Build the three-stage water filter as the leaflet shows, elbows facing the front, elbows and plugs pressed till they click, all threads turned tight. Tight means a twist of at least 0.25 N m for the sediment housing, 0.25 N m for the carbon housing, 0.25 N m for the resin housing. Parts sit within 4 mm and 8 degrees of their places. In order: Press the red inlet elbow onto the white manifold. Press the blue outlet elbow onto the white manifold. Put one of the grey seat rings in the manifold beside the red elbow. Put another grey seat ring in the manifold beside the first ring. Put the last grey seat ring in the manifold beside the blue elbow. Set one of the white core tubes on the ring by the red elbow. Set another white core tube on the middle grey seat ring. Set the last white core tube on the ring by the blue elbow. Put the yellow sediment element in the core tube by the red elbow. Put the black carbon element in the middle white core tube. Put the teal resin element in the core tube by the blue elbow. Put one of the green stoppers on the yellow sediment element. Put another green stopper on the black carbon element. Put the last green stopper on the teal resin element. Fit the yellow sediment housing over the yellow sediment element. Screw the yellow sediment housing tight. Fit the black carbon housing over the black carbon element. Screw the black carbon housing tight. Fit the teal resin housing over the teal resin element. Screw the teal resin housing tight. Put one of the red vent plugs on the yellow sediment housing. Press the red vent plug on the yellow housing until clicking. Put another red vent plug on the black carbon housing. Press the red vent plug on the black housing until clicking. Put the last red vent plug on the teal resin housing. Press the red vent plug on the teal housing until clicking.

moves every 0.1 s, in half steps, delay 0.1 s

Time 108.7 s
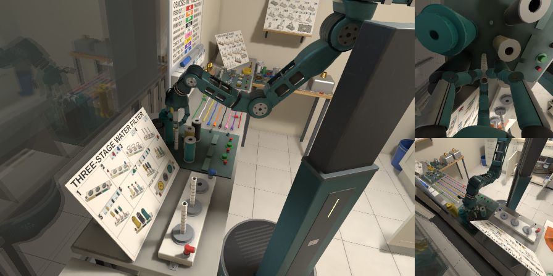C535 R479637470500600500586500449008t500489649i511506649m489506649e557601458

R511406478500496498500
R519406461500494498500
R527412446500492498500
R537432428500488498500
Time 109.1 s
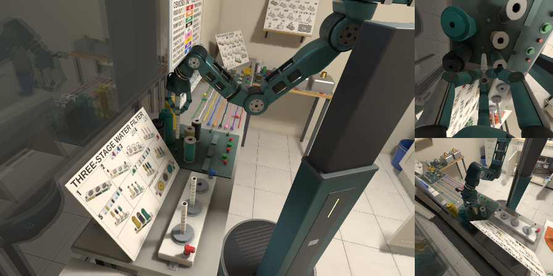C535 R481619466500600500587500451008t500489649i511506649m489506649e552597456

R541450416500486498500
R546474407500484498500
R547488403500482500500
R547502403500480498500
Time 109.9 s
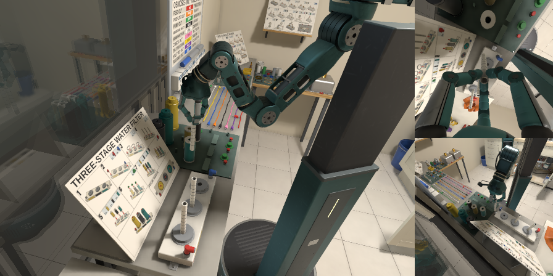C535 R499610430500600500596500473008t500489649i511506649m489506649e559600439

R537564428498482498500
R525572450498488498500
R514570472
R506556487500498500500
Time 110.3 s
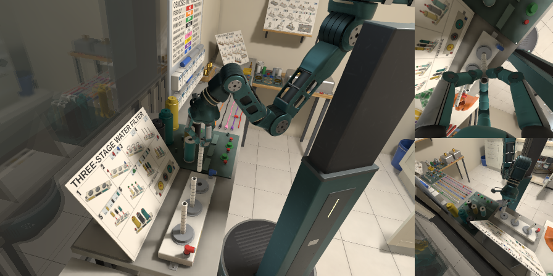C535 R506621415501600500599499485008t500489649i511506649m489506649e569605435

R503540495
R500520500
hold
hold
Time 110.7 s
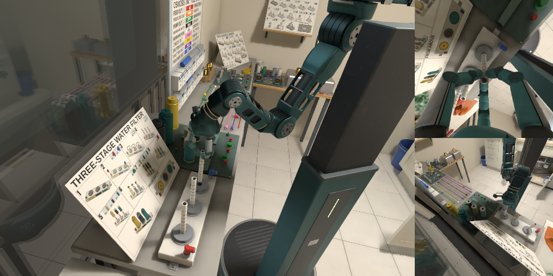C535 R507630413501600501599499486008t500489649i511506649m489506649e573608437

hold
R500506500
R502510500t500535470i458476450m542476450
R502514500
R500516500
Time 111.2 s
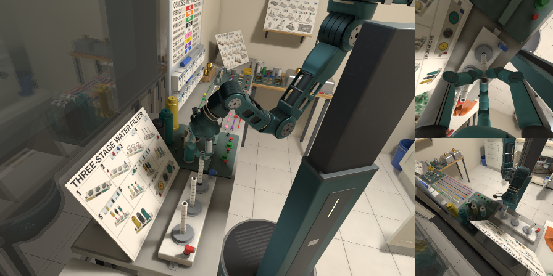C535 R507632413501600500599499486008t500489649i511506649m489506649e574608437

R500518500
R500518500
R500518500
R500516502
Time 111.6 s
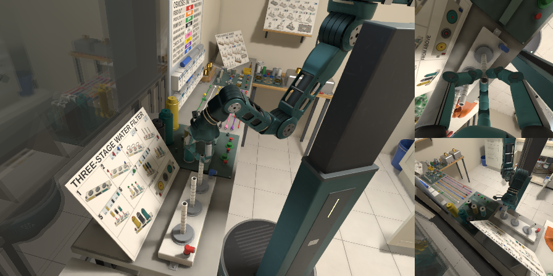C535 R507635413501600500599499486008t500489649i511506649m489506649e575609438

R500510502
hold
hold
hold
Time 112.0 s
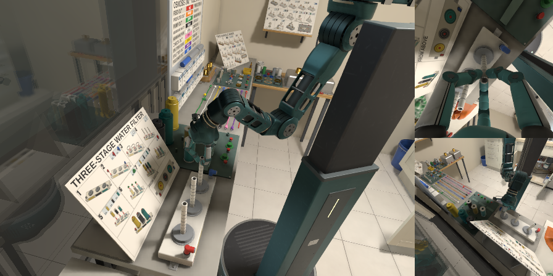C535 R507637413501600500599499486008t500489649i511506649m489506649e576610438

Rt500520487i473485479m527485479
Rt500501500i499500500m501500500
Rt500499500i501500500m499500500
Rt500499500
Rt500499499i501500499m499500499
Rt500498499i501501499m499501499
Rt500493501i506503501m494503501
Rt500491502i507504502m492505502
Rt500493502m493504502
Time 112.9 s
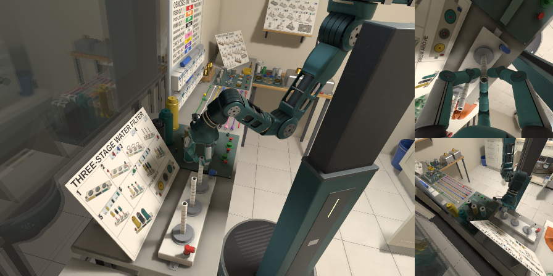C535 R507637413501600500599499486017t500483650i515509650m486508650e576609438

hold
R500488500i502501501
R500470500t500499501
R497450510500504500500t500493501i506504501m494503501
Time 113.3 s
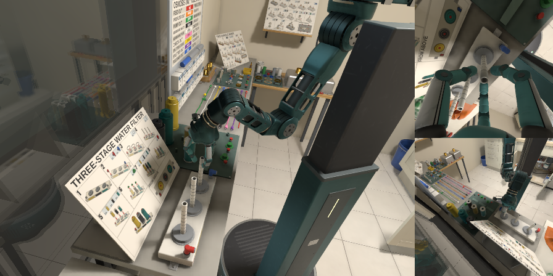C535 R507637413501600500599499486031t500476652i520512652m479512652e576609438

R494438531500512500500t500488501i511506501m489506501
R487444556500522500500t500486500i512507500m488507501
R483464581500532500500m491505500
R479484598500538500500
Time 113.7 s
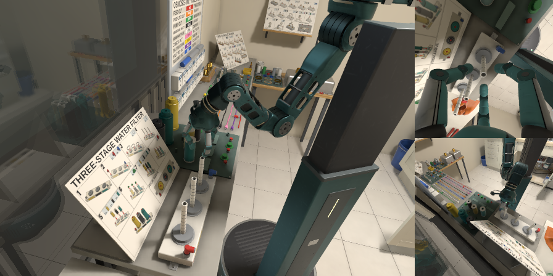C535 R506626419500600500598500478052t500465653i529517653m470517653e571607438

R478496602500542500500
R480504602500542500500
R480510602502540500500
R480512602502540500500
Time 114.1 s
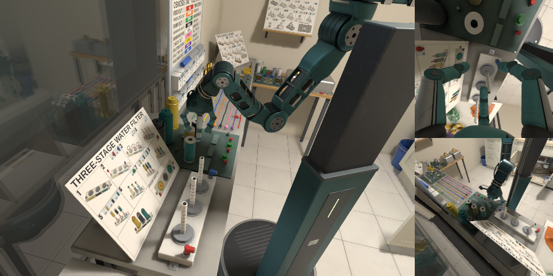C535 R501624439501600499587499451062t500461652i534519652m466520652e567606444

R478516602502540502500
R476520604502542502500
R478528604500540500500
R479538600500538500500
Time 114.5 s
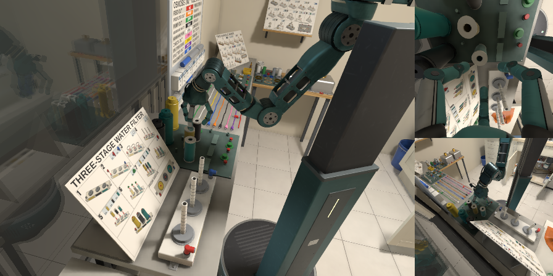C535 R497627460500600500570500429062t500461652i534519652m466520652e564606452

R482550589500532502500
R487552564502524502500
R493550537502514502500
R496536515
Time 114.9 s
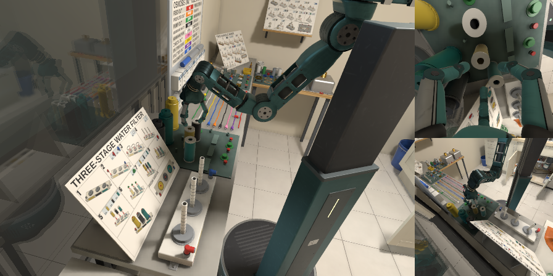C535 R493636478500600499552499414062t500461652i534519652m466520652e563605459

R499518504500502500500
R500504500
hold
hold
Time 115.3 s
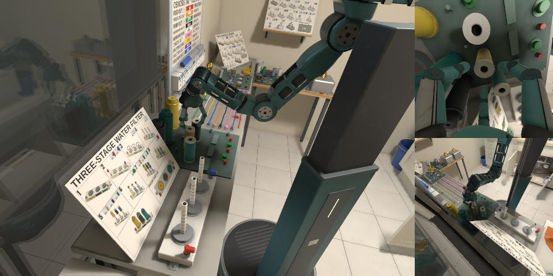C535 R493641480500600499549499413062t500461652i534519652m466520652e563605459

R502524500
R502546500
R502554500
R500542500
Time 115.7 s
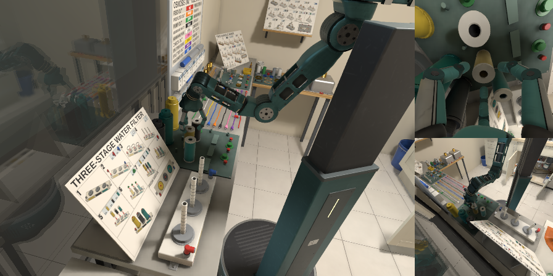C535 R493647480500600499549499413062t500461652i534519652m466520652e565606459

R500526500
hold
hold
Rt500503500i498499500m502499500
Rt500508500i493496500m507496500
